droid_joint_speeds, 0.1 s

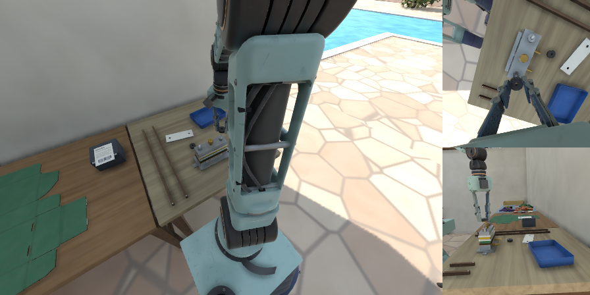R joints 23 8 -2 115 1 57 -152, 389 -166 178, 1 1 -100, 80 59 1, 31. Torso joints 294. Camera -16 95 625, 54 -34 -77, -54 -84 0

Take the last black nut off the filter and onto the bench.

[0.20, 0.25, -0.15, -0.41, 0.03, 0.13, -0.02, 0.82, 0.000]
